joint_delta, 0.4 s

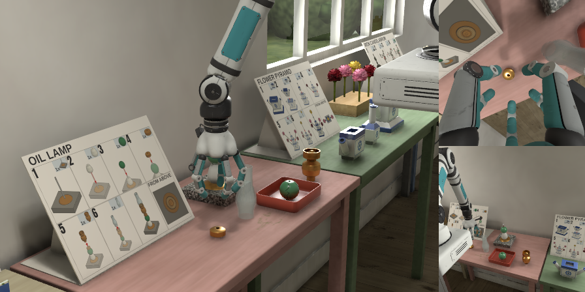R joints -23 57 98 0 26 -159, 546 207 118, 0 0 -100, -100 -4 0, 70, tips 0 -43 147, 41 -14 146, 25 35 147, -25 35 146, -41 -13 147. Torso joints 891. Camera -245 1483 687, 50 -81 -29, -85 -52 -1

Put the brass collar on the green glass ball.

R473585454502462493501i500500500m500500500r499501500l500500500
